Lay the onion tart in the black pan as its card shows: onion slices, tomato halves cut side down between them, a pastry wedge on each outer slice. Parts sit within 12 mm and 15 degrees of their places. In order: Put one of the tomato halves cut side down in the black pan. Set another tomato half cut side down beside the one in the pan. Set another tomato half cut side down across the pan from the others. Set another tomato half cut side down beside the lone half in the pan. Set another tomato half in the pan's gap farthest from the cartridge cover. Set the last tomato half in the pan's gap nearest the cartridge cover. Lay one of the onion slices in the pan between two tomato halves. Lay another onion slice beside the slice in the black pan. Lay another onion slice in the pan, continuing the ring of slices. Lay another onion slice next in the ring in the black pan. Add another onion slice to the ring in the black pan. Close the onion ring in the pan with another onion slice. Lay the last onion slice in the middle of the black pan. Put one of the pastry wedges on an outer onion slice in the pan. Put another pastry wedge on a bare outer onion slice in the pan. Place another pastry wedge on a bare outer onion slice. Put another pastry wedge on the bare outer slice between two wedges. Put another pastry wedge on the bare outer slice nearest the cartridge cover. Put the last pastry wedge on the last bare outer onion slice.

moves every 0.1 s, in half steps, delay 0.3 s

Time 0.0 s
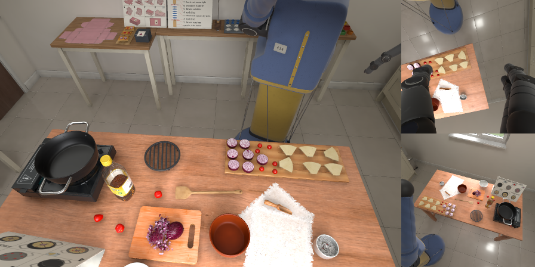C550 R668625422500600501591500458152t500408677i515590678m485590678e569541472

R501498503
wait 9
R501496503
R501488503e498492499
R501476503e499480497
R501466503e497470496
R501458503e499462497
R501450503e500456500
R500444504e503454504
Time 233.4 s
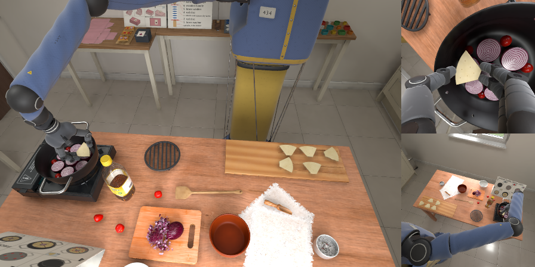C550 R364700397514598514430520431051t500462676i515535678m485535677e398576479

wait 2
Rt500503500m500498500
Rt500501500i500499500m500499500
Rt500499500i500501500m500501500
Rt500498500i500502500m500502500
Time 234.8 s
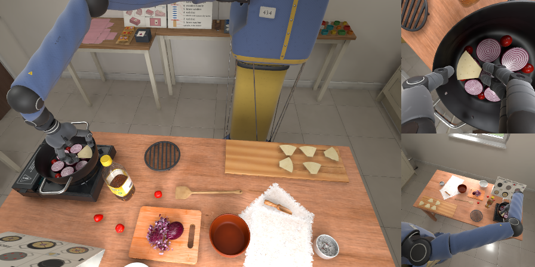C550 R364701397514598514430520431064t500456677i515542678m485542678e398577479

hold
R503490504
R503478504
R504458502
R510440503500498500500
R535430510498484499500
R564432517496468495500
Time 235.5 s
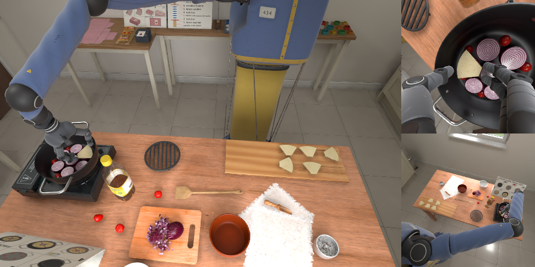C550 R364696397514598514430519431064t500456677i515542678m485542678e398575481

R588448523496460495500e488472543
R602468526496456495500e489482537
R611480527494450494500e489490537
R613488528493448492500e490496535
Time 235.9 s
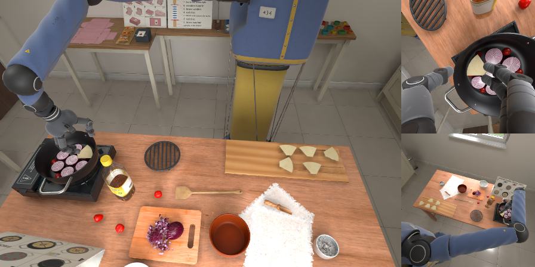C550 R376683400512598513445518418064t500456677i515543678m485542678e395568491

R610490529493444492500e492500527
R612492530493440492500e494498524
R614492529493436492500
R613494528493436492500
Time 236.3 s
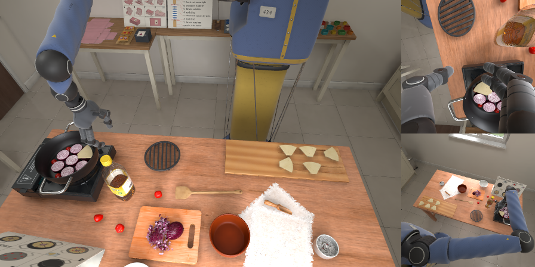C550 R399680406511599512482514403064t500456677i515543678m485542678e392566501

R613494528491432491500
R614496526491428491500e502498496
R614498524493426492500e504488489
R615502520493424492500e505494478
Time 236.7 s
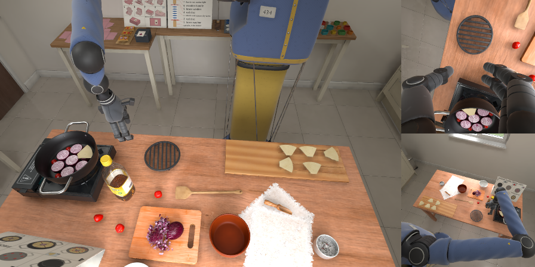C550 R423679412510599511531507405064t500456677i515543678m485542678e391565505

R614504517492424493500e509492471
R616508514490422492500e514488462
R615510511492420493500
R614512508492420493500
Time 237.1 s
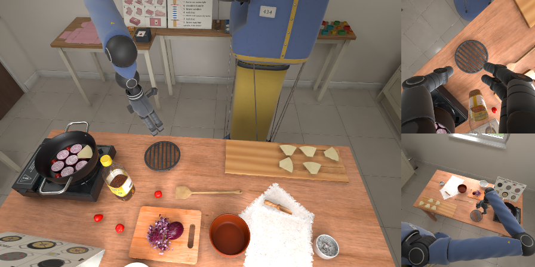C550 R447680417508599510577500436064t500456677i515543678m485542678e392562501

R613516505492418493500
R613516503492418493500e531492428
R615520499492416493500e538490418
R616520498494418494500e544492412
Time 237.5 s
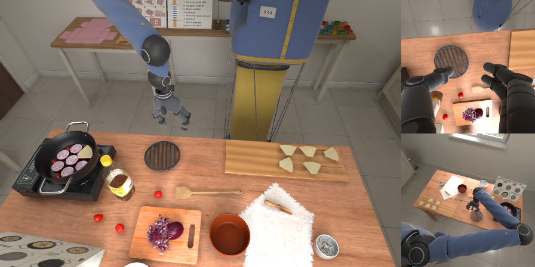C550 R471683419506599508600494493064t500456677i515543678m485542678e397560487

R614522497494418494500e553496408
R611522493493418496500e558498407
R611526490493418496500e564506405
R611526490493420496500e566508409
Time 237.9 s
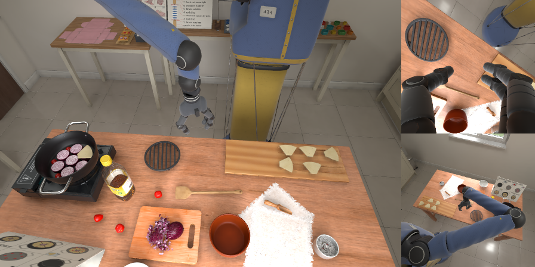C550 R495688419505600507584492553064t500456677i515543678m485542678e409556466

R611528488493420496500e576510407
R608528486495422497500e582512410
R609530485496422498500e588516411
R610530483495424497500e591518418
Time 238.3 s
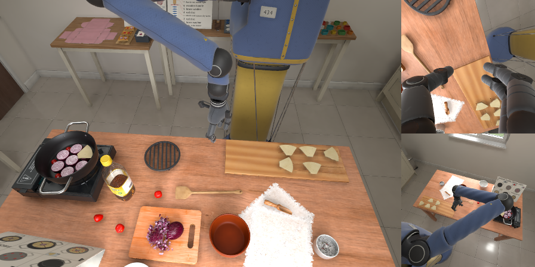C550 R518694416503600505538494592064t500456677i515543678m485542678e426557444

R608532482495426497500e594520424
R608534482496428500500e598522426
R605534483496432500500e603524433
R605532480496434498500e603520442
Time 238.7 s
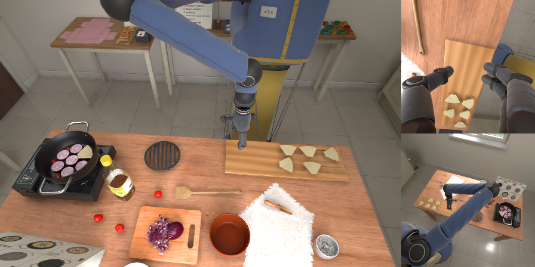C550 R542702413502600504480497598064t500456677i515543678m485542678e449559424

R606536478496436498500e607524447
R604536477496438500500
R602536476496442500500
R599534477497446501500
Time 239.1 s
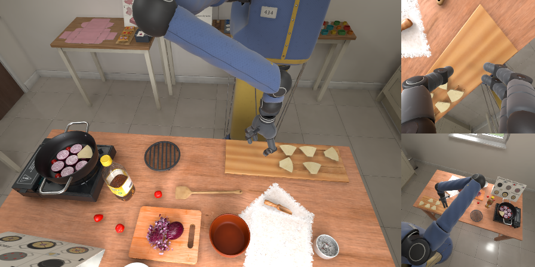C550 R564710408501600503435498576064t500456677i515543678m485542678e474564410

R586530481497450501500e592520473
R570524484498452499500e576510482
R548516488498458499500
R529508493498464499500
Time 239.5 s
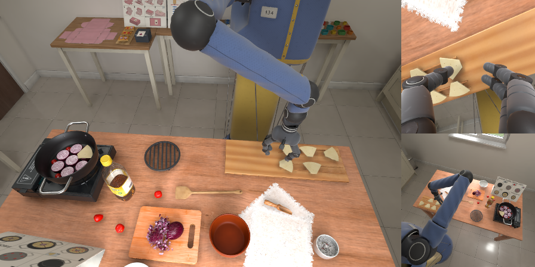C550 R585718403499600502409499542064t500456677i515543678m485542678e498568402

R514502499498478499500
hold
hold
hold
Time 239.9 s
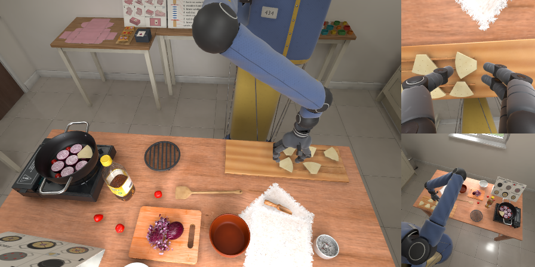C550 R592721401499600501401499517064t500456677i515543678m485542678e507568400

R504498502
hold
hold
hold
hold
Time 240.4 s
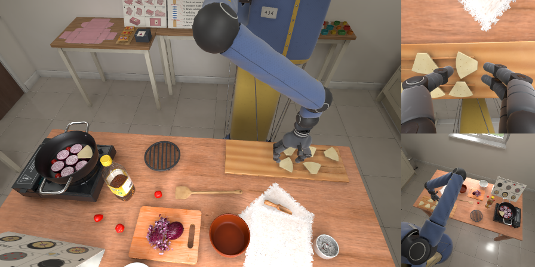C550 R592721401500600501401500517064t500456677i515543678m485542678e507568400

hold
R502500501
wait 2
R501498503
hold
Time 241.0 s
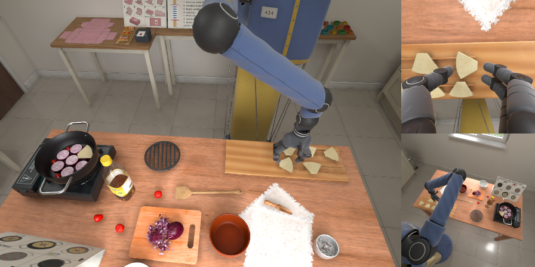C550 R592721401500600501402500517064t500456677i515543678m485542678e506569400

R502500501t500496500i500504500m500504500
R504510500
R507524499
R507530499498498499500
R506530501
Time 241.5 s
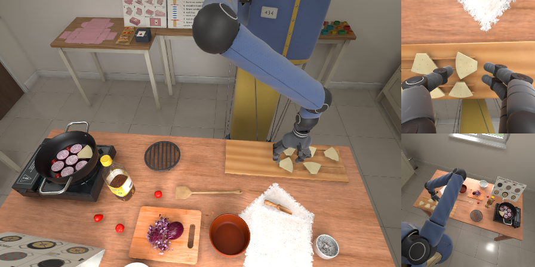C550 R592722401500600501402500517069t500453677i515545678m485545678e507569400

R504528500
R504526502
R501518503
R502508501
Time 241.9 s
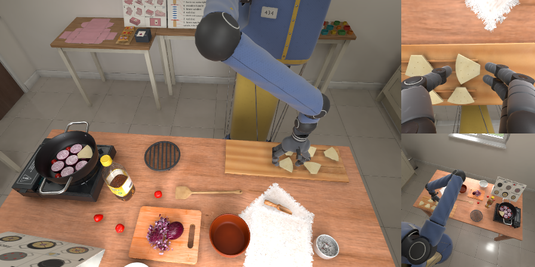C550 R593729401500600500401500516071t500452677i515546678m485546678e508575400

R502502501
Rm500501501
hold
hold
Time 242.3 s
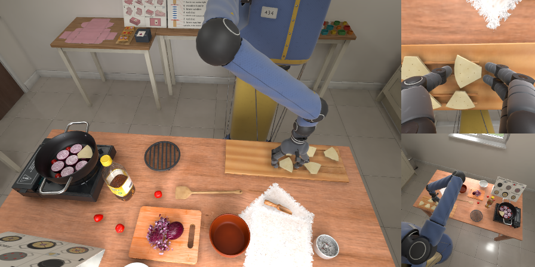C550 R593732401500600500401500516071t500452677i515546678m485546677e508577399

R502500501t500508500i500492500m500492500
Rt500512500i500488500m500488500
Rt500512500i500488500
Rt500499500i500495500m500501500
R504500502t500503499i500499500m500498500
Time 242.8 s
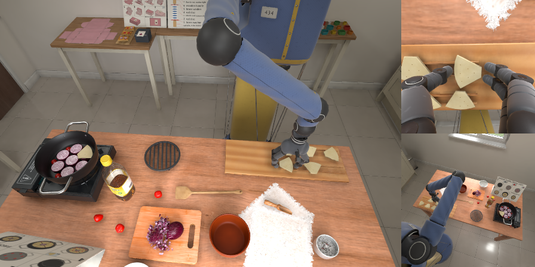C550 R593732401500600500401500516060t500458677i515540678m485542678e509577399

Rt500504499m500497500
Rt500505499
Rt500505499i500498499
Ri500497499
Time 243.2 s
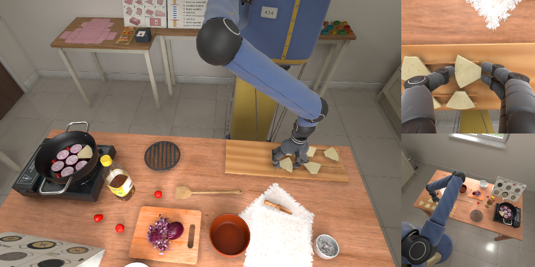C550 R593732401500600500401500516058t500460677i515538678m485542678e508577399

Rm500496500
R504498502
R504490502
R504480502498502499500
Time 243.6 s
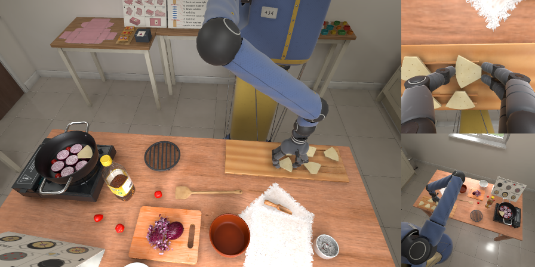C550 R593732401500600500401500516056t500461676i515538678m485541678e509577399

R502460501499510502500e496470503
R495442502499518502500e485460506
R462440502500524500500e452460512
R426450502502526501500
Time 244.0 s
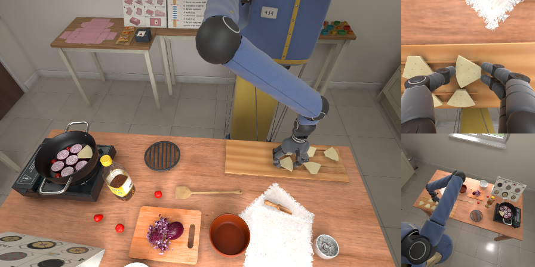C550 R593727401500600500402500520055t500461676i515538678m485540678e508574400

R402458503502528501500
R399466501502530501500
R397470500501532503500i500497500m500496499
R401472502501532503500e409478537
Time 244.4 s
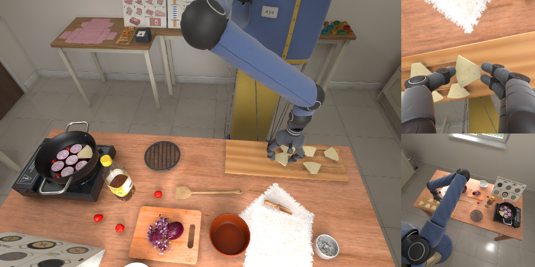C550 R579716401499600500407499538055t500461676i515538678m485540678e493565403

R401472502501534503500e409476541
R399472501501536503500e406480546
R399474501501538503500e407488549
R397474500501540503500e408484554
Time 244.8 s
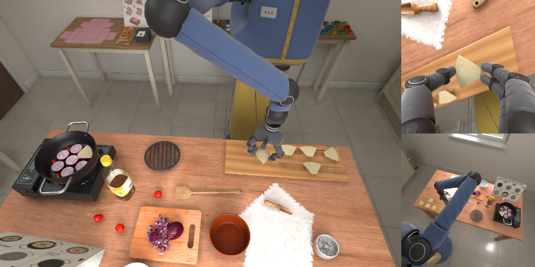C550 R554710400498600501422498562054t500462676i515537678m485539678e471560412

R396476502503540504500
R396476502502542505500
R400474500500544504500
R399476501500544504500e425492561
